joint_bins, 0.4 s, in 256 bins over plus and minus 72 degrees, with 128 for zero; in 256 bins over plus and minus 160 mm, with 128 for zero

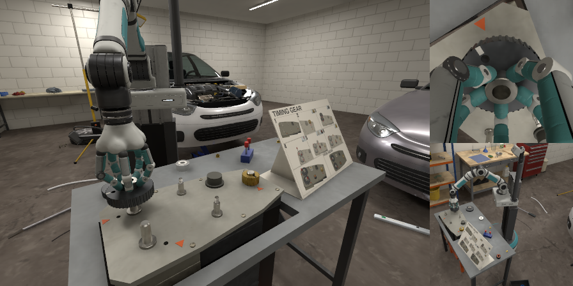R joints -5 47 85 0 49 -116, 673 56 136, 0 0 -100, -52 85 0, 30, tips 0 -23 145, 22 -7 144, 14 19 144, -14 18 144, -22 -7 144. Torso joints 745. Base. Camera 1139 197 385, -93 14 -33, 16 99 -2

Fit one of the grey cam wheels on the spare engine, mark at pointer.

128 134 127 128 123 128 25 128 128 128 128 128 128 128 128 128 128 128 128 128 128 128 128 128 128 128
